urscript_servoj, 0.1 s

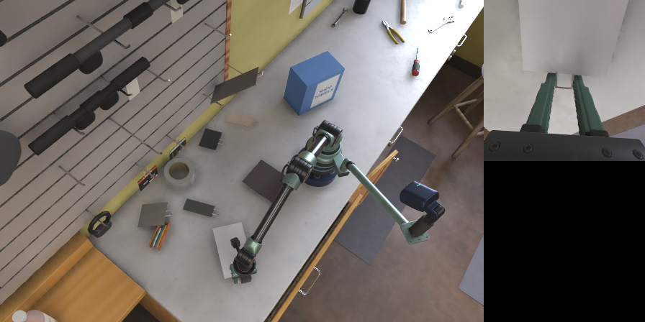R joints -41 64 54 61 -49, 424 372 34, 1 1 -100, -100 0 -1, 25. Camera 598 712 1448, -18 -48 -86, -96 26 6
servoj([-0.7204, 1.1148, 0.9464, 1.0635, -0.8483])
rq_move(175)

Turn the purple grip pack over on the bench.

servoj([-0.7213, 1.1206, 0.9372, 1.0735, -0.8494])
rq_move(254)
